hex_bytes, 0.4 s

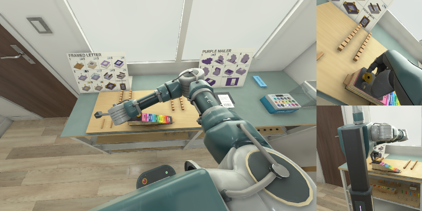R -178 570 311, 0 100 0, -6 0 100, 14, tips 14 27 124, 15 66 125, 7 45 69, -10 42 62, -21 40 56. Base. Head -18 56. Camera 1467, 0 83 56, 100 0 0

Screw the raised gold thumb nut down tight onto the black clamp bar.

7FD801804800800800E6D72E8448078BD7B3802800800800800800800800800800800800800800800
